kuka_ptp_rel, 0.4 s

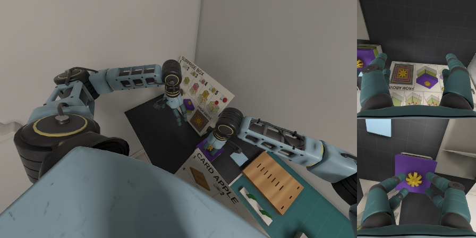R joints 74 19 -96 107 72 -84 -78, 359 3 129, 0 0 -100, -98 21 0, 37, tips 18 -27 131, 19 26 130, -19 26 130, -19 -26 131. L joints 56 63 -63 123 -105 95 126, 395 234 191, 0 0 -100, 34 94 0, 112, tips 19 66 131, 19 -66 131, -19 -66 131, -19 66 131. Torso joints 780. Base. Camera 113 38 665, 46 28 -84, 52 -86 0

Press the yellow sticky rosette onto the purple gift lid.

R: PTP_REL {A1 -0.71, A2 1.22, A3 -1.91, A4 3.13, A5 -1.78, A6 0.96, A7 2.47}
R: GRIP(41.5)
L: PTP_REL {A1 -0.05, A2 -0.01, A3 -0.04, A4 -0.09, A5 -0.06, A6 -0.08, A7 -0.07}
